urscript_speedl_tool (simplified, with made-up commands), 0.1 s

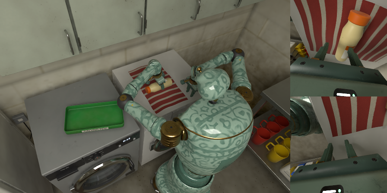R 367 1057 872, 0 100 0, -46 0 89, 38. L 154 1017 906, 28 95 14, -46 0 89, 61. Base. Camera 1105, 4 79 62, 100 -5 0

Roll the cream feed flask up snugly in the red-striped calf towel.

right: speedl(in_tool([0.038, 0.015, 0.022, 0.00, 0.00, 0.00]), a=5)
right: rq_move(167)
left: speedl(in_tool([0.124, -0.197, 0.007, -0.01, 0.47, -0.02]), a=5)
left: rq_move(142)
set_base([0.000, 0.000, 0.00])
